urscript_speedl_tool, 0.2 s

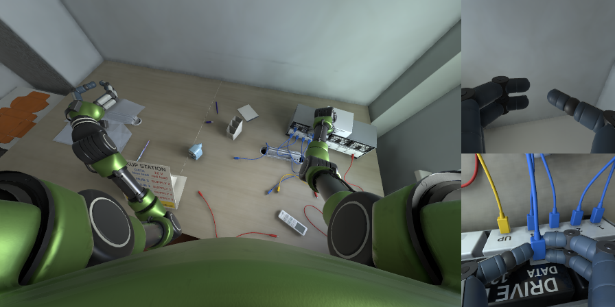R 508 810 540, -4 97 23, -93 -13 36, 10, tips 0 -13 127, 12 14 131, -12 14 131. L -435 340 442, 9 -13 99, -99 -11 8, 20, tips 0 19 129, 12 -18 130, -12 -18 130. Base. Head 0 62. Camera 1654, -1 89 46, 100 1 0

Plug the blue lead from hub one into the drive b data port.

speedl(in_tool([0.004, 0.001, 0.008, 0.03, 0.03, -0.12]), a=5) # right
rq_move(255) # right
set_thumb([0.000, 0.000, 0.000]) # right
set_index([0.000, 0.000, 0.000]) # right
set_middle([0.000, 0.000, 0.000]) # right
speedl(in_tool([0.000, 0.000, 0.000, 0.00, 0.00, 0.00]), a=5) # left
rq_move(215) # left
set_thumb([0.000, 0.000, 0.000]) # left
set_index([0.000, 0.000, 0.000]) # left
set_middle([0.000, 0.000, 0.000]) # left
set_base([0.000, 0.000, 0.00])
set_head([0.00, 0.00])
